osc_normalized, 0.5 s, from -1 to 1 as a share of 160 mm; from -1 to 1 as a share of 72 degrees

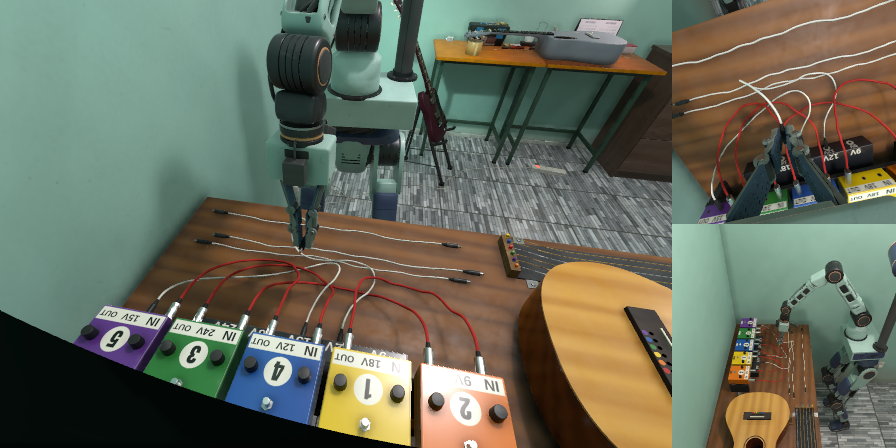R 515 -64 139, 13 -2 -99, 9 100 -1, 9. Base. Camera 908 25 545, -72 -6 -69, -9 100 1

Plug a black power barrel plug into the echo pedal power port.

[0.740, 0.073, -0.088, 0.000, -0.002, 0.003, 1.00, 0.000, 0.000, 0.000]
